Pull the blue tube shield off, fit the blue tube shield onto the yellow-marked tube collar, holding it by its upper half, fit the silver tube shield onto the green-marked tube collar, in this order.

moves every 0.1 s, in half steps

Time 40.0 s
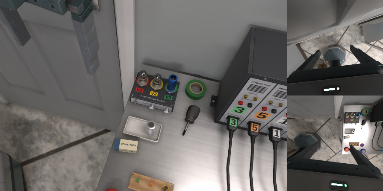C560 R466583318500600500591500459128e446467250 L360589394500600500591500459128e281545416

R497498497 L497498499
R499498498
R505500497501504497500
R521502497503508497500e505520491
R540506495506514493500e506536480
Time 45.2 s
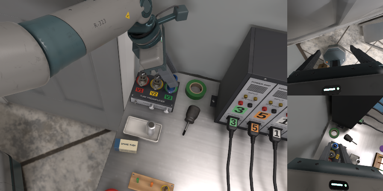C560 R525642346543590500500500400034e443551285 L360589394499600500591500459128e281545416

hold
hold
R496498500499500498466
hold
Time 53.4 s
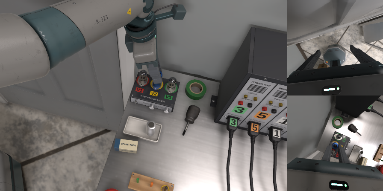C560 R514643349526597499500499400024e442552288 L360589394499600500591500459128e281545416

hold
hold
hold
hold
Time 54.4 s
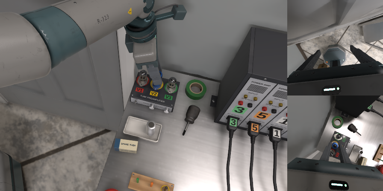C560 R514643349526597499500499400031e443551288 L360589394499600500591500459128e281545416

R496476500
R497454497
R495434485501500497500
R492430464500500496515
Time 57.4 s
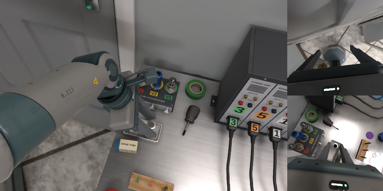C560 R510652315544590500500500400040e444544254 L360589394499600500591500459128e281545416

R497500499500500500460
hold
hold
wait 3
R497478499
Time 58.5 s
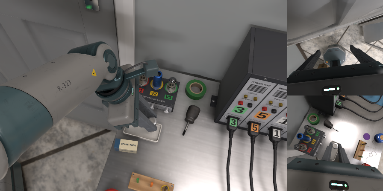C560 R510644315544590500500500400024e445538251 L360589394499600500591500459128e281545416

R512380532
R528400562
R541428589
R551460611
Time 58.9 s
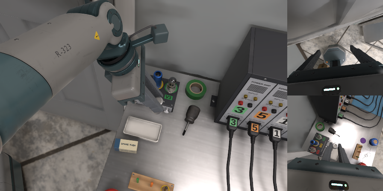C560 R514628322544590500500500400024e448533253 L359589394499600500591500459128e281545416

R553482621
R551492615e493560633
R544498601e491546628
R533504575
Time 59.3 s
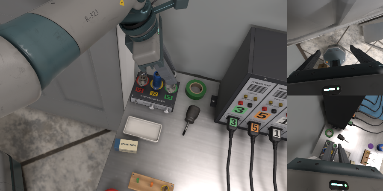C560 R522627340543590500499500400024e447543271 L360589394499600500591500459128e281545416

R520510548
R509512524
hold
R499504503
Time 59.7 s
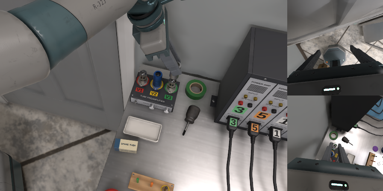C560 R525628346544590500499500400024e446546280 L360589394499600500591500459128e281545416

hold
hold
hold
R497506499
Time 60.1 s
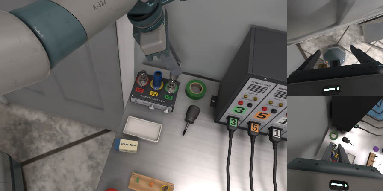C560 R525629346544590500500500400024e446546280 L360589394499600500591500459128e281545416

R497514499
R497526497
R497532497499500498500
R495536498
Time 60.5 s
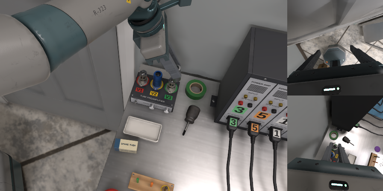C560 R525632346544590500499500400024e445547281 L360589394500600500591500459128e281545416

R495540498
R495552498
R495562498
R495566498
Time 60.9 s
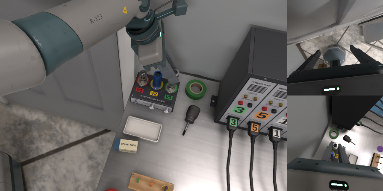C560 R525639346544590500500500400024e443551284 L360590394499600500591500459128e281545416

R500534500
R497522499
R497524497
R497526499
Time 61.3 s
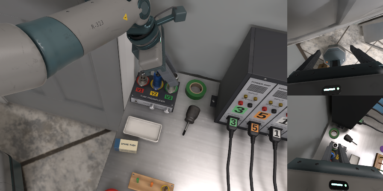C560 R525642346545589500499500400024e442553286 L359589394500600500591500459128e281545416

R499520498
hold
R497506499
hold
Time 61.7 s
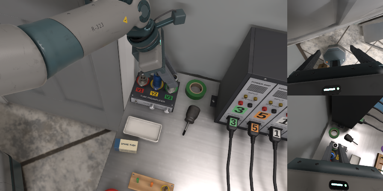C560 R525644346545589499499500400024e442553287 L359589394500600500591500459128e281545416

hold
R497502499501500497500
R497502499502500495500
R497506499
R497508499
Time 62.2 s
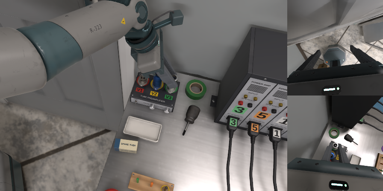C560 R525644346546589500499500400024e441554286 L360589394499600500591500459128e281545416

R497506499
R497508499
hold
hold
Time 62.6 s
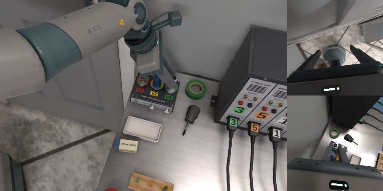C560 R525645346547588500499500400024e441554286 L359589394500600500591500459128e281545416

hold
R497502499
R497496499
hold
R497494499
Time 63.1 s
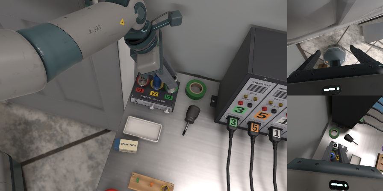C560 R525645346547588500499500400024e441554285 L360589394499600500591500459128e281545416

hold
hold
hold
R497494499500500500510
R497494499500500500507
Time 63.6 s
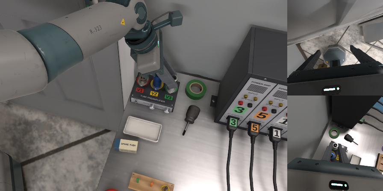C560 R525645346547588500499500400029e441554285 L360589394499600500591500459128e281545416

hold
hold
R497486497
R497468499
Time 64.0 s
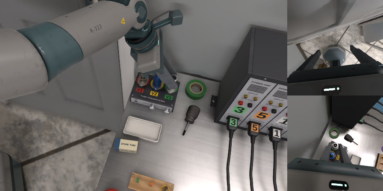C560 R525644346547588500499500400031e442554285 L360589394499600500591500459128e281545416

R497446499
R496426500e518464476
R490414498
R481406498
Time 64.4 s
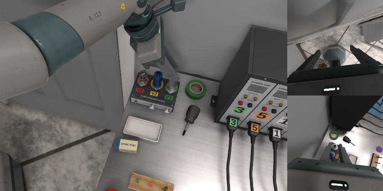C560 R525633346547588500500500400031e444549281 L360589394499600500591500459128e281545416

R473414499
R467426500
R471446498
hold
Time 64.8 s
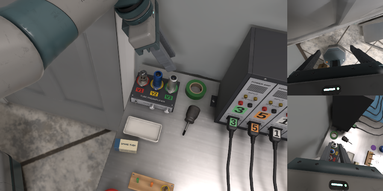C560 R521623346547588500500500400031e447544275 L360589394499600500591500459128e281545416

R488484499500500500500
R495494498
hold
hold
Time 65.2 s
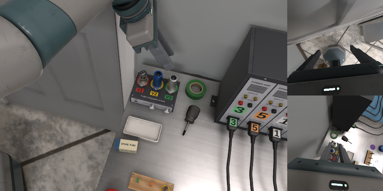C560 R520622346547588500500500400031e447543273 L360589394499600500591500459128e281545416

hold
hold
hold
hold
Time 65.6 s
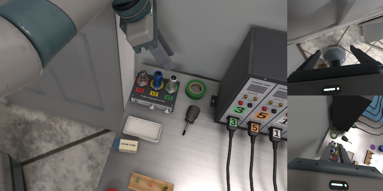C560 R520622346547588500500500400031e447543273 L360589394499600500591500459128e281545416

done
